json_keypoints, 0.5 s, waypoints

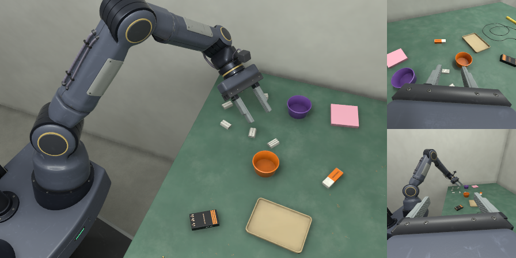R 471 -71 313, -22 97 -7, 97 22 -1, 110. L 428 550 107, 77 -31 -56, -39 -92 -3, 49. Camera 697 -59 920, -38 47 -80, 83 54 -8
{"right": {"points": [498.2, -187.4, 321.6, 408.0, -85.2, 313.9, 534.7, -56.3, 312.4]}, "left": {"points": [336.1, 587.8, 175.0, 414.5, 518.8, 106.6, 441.5, 582.2, 108.3]}}

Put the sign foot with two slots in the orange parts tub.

{"right": {"points": [498.4, -187.3, 321.5, 408.1, -85.2, 313.8, 534.8, -56.1, 312.5]}, "left": {"points": [386.5, 596.1, 104.0, 456.8, 526.3, 28.7, 485.0, 586.0, 28.6]}}
